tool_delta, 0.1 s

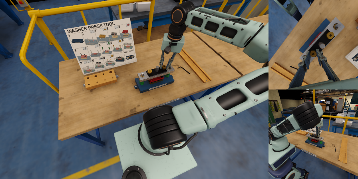R 184 478 473, -1 100 1, -97 -1 24, 26. Base. Camera 627, 0 85 53, 100 0 0

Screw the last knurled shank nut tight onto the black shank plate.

R500500500500500553491 B500500500
